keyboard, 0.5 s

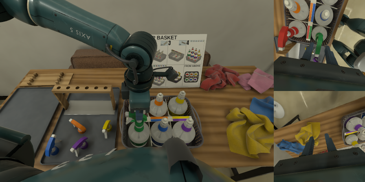R 396 322 128, 1 99 16, -100 0 7, 34. L 7 345 227, 1 100 0, 2 0 -100, 36. Base. Head 15 48. Camera 1378, 0 74 67, 100 0 0

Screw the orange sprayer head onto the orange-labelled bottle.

L> r24
